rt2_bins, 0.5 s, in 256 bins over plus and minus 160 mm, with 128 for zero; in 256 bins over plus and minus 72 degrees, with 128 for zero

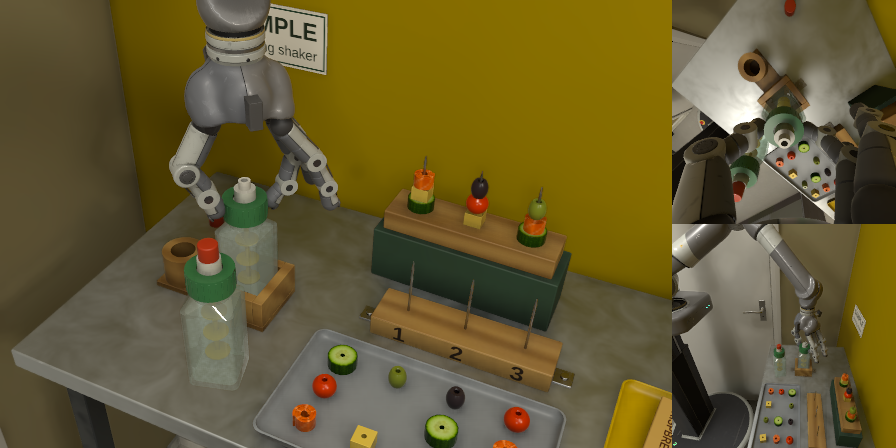R 634 55 1021, 0 0 -100, 78 -63 0, 45, tips 0 -35 175, 30 95 177, 0 33 177, -30 95 176. Base. Camera 58 -377 1500, 71 38 -59, 49 -87 2

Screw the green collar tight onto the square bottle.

0 128 128 128 128 128 54 205 128 128 128 128 128 128 128 128 128 128 128 128 128 128 128
